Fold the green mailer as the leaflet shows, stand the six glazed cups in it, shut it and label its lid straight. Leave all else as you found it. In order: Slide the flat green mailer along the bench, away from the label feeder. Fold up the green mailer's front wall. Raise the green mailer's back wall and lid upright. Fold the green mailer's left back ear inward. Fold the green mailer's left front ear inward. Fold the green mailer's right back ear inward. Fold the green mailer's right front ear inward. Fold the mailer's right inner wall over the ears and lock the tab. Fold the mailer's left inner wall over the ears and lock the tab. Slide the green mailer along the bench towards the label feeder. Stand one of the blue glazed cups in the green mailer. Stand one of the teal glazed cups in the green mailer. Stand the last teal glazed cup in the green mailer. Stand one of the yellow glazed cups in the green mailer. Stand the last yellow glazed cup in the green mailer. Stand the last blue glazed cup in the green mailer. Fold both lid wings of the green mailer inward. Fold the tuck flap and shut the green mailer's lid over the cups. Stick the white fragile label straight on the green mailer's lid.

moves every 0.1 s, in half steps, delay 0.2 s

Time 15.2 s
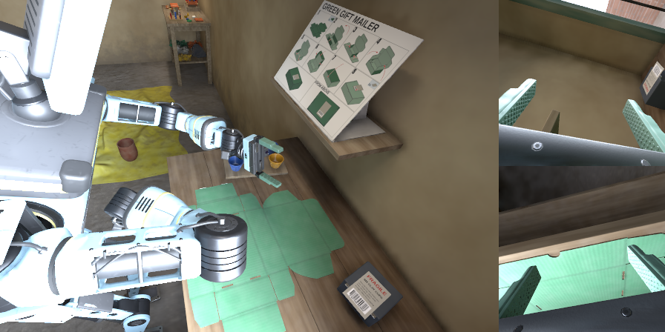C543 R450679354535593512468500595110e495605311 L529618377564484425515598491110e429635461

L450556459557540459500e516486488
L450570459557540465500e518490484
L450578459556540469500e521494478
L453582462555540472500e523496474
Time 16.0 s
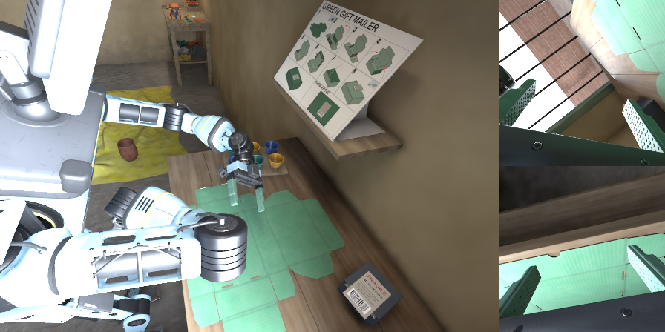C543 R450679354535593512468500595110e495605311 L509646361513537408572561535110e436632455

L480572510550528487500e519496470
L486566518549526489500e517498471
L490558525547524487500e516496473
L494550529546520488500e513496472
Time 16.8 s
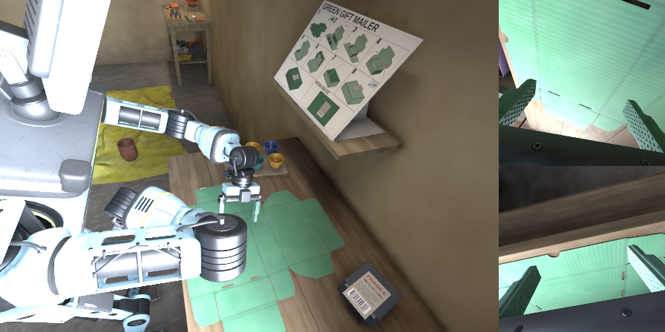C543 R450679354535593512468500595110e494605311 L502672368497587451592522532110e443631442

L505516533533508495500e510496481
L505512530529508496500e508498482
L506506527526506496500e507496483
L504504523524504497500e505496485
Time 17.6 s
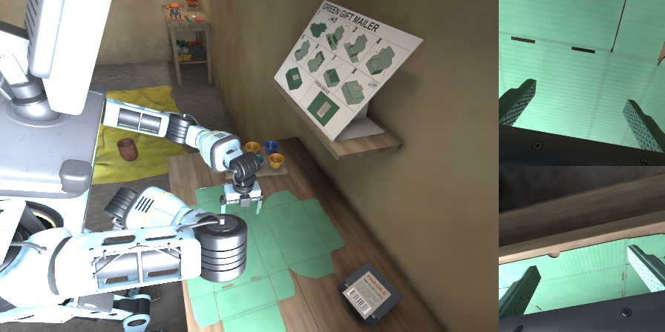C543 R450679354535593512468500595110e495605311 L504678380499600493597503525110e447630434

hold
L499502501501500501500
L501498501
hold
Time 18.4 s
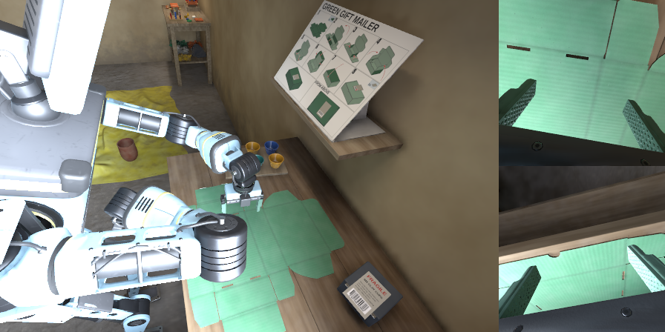C543 R450679354535593512468500595110e494605311 L505678383500600500597500524110e447630433

R503510500500500500460 L501556504
R500510500501500499460 L500542503
R500510500500498497460 L500528500
R501512501500498497460 L500520500
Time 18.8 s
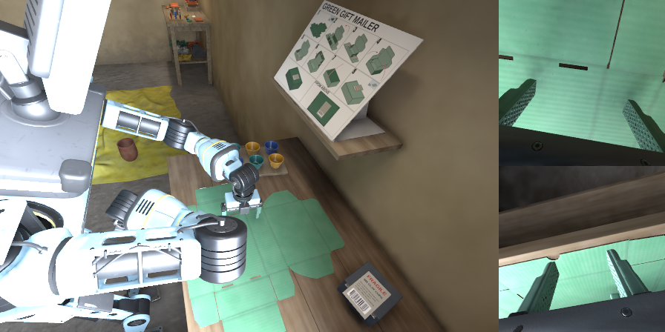C543 R451681354536592512468500595054e494606311 L505690384500600501597500523110e445634432

R503510500500500500467 L500520500
R503506500 L499522501
hold
hold
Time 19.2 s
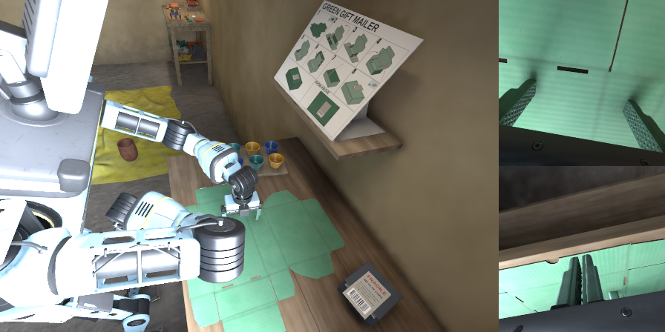C543 R451683354537592513468500595000e494608311 L505692384501600501597499523110e445635432

hold
R503500500
hold
R504500499
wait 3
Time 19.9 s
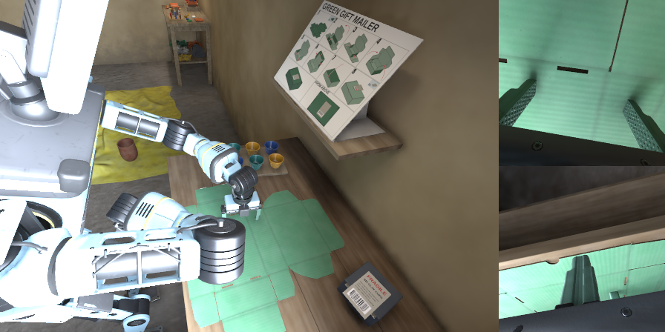C543 R451684354537592513468500595000e494608311 L505692384501600501597499523110e445635432

hold
L500526500
L496526501
L489528502
L476528506500502503500
L459528508
L441530512500504503500
L434530516500504503500
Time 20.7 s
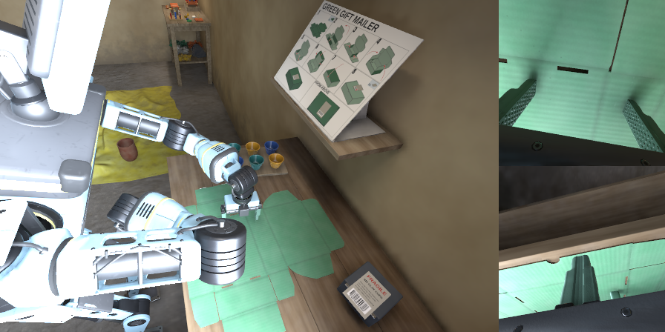C543 R451684354537592513468500595000e494608311 L504692384501600500597499523110e444635433

R501500501 L430528517500504503500
L428530519500506503500
L425530519503506503500
L425530519503504503500
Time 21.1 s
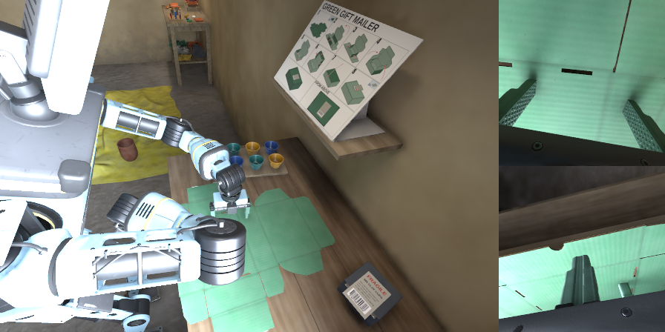C543 R451684354537592513468500595000e494608311 L495692385501600500598499521110e439639441

L427528517500504503500
L427530517500506503500
L427528517503506503500
L427528517503506503500
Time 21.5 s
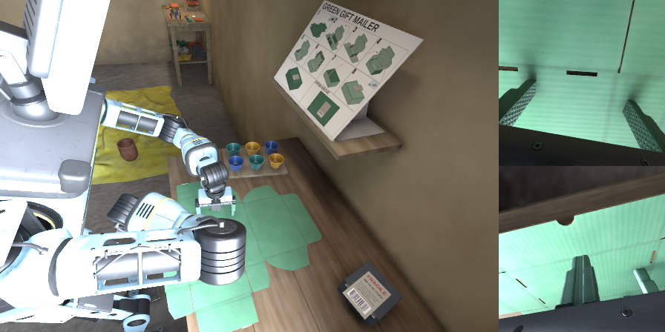C543 R451684354537592513468500595000e494608311 L481692388501600500599499517109e433641450

L433528515
L447530513500504503500
L463530509
hold
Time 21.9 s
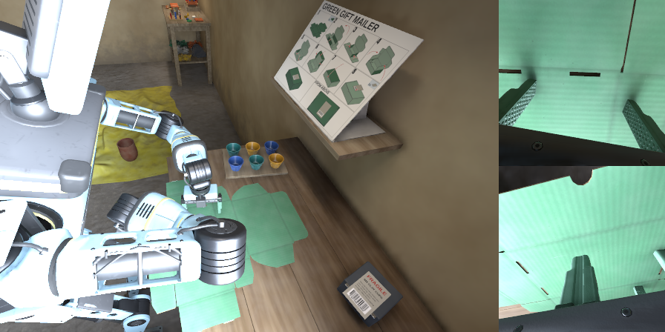C543 R451684354537592513468500595000e494608311 L468692390501600500599499514110e428643456

hold
hold
L488528505 B499500500
L491528508 B498500500
L494528508 B496500500
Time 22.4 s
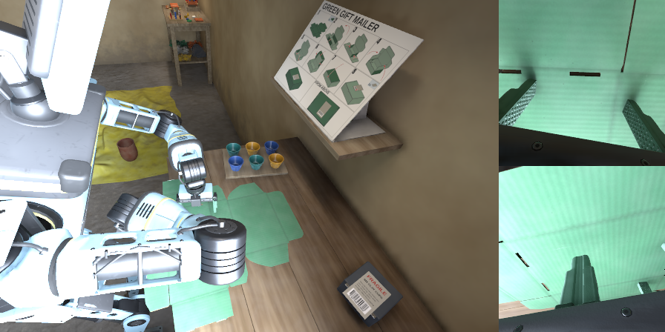C543 R451684354537592513468500595000e494608311 L465693391501600500599499512110e426643458

L498528510 B494500500
L501528510 B493500500
L502530511 B492500500
L505530512 B490500500
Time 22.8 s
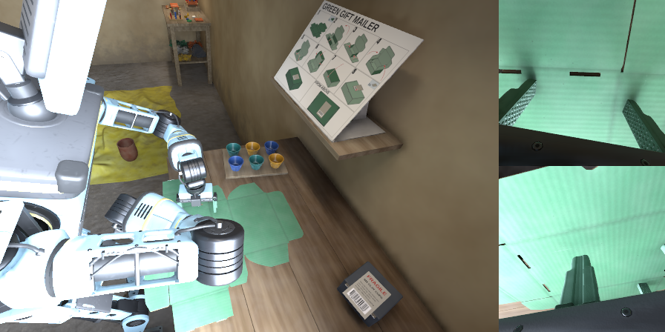C543 R450684353537592513468500595000e493608310 L465692391501600500599499512110e425643457

L509530513 B489499500
L511530515 B488499500
L513530515 B487500500
L515530514 B486500500
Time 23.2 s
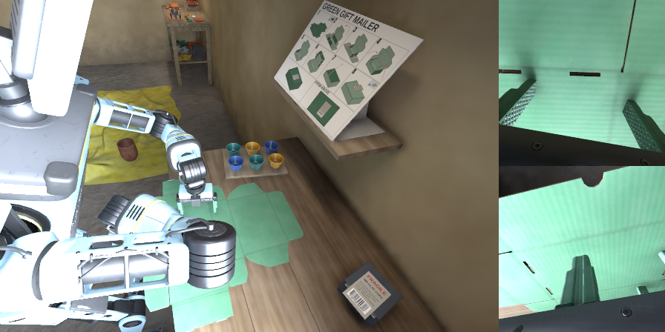C543 R446684352537592513468500595000e489608309 L465692391501600500599499512110e422642456

L516530515 B485500500
L518530517 B484499500
L518530517 B484499500
L519530515 B484500499
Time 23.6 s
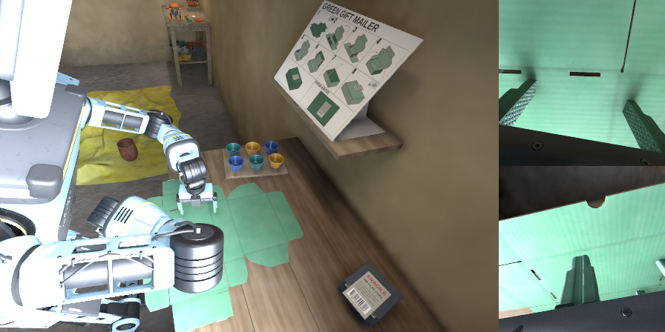C543 R441684350537592513468500595000e483608307 L465692391501600500599499513110e418640453

L519530515 B483500499
L520530517 B483499500
L519530515 B483499500
L519530515 B484500500
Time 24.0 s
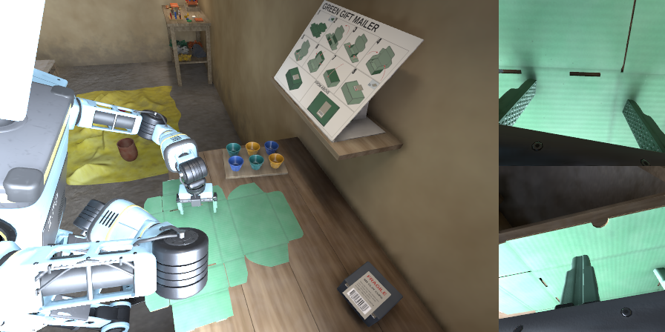C543 R434684347537592513468500595000e476608304 L465692391501600500599499513110e414639449

L518530514 B484500500
L518530514 B485500500
L515530514 B486499500
L514532512 B486499500
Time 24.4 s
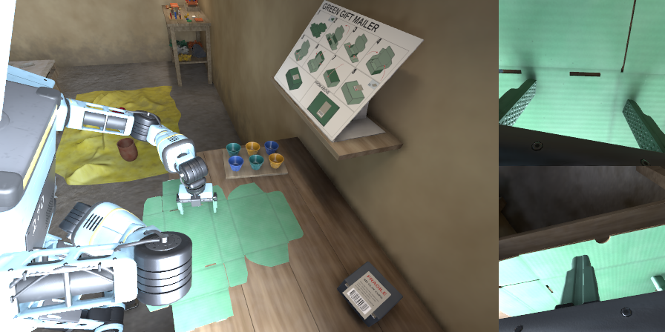C543 R427684345537592513468500595000e470608302 L465692391501600500599499513110e409637445

L514532512 B487500500
L509532510 B488500500
L507532510 B490500500
L505532509 B491500500
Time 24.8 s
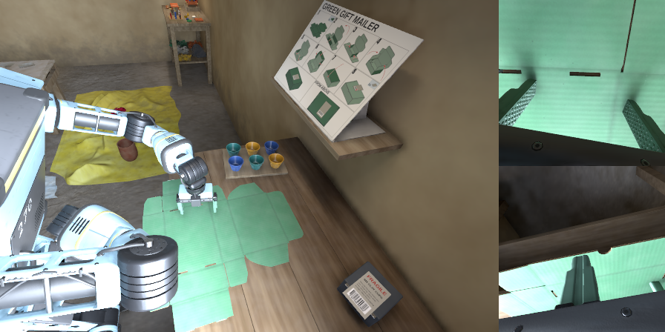C543 R421684342537592513468500595000e464608300 L465692391501600500599499513110e406636441

L502532509 B492500500
L498532507 B493500500
L495532507 B495500500
L493532504 B497500500
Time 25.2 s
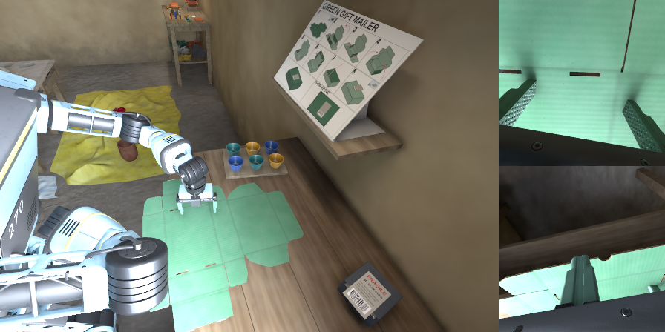C543 R417684341537592513468500595000e460608298 L465692391501600500599499513110e403635438

L490532504
hold
hold
R521526503500500497500
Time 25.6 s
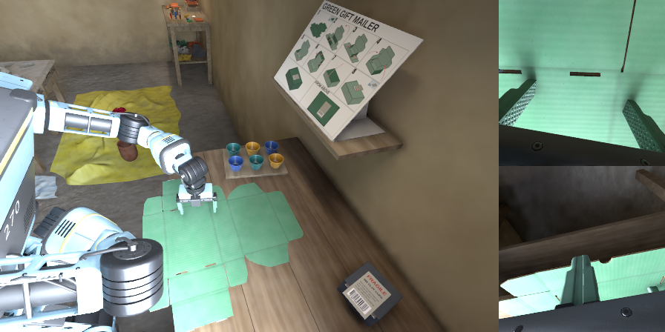C543 R416684341537592513468500595000e459608298 L465692391501600500599499513110e403634437

R539550505502500496500
R545560505502502496500
R541558506
R535556509501500499500
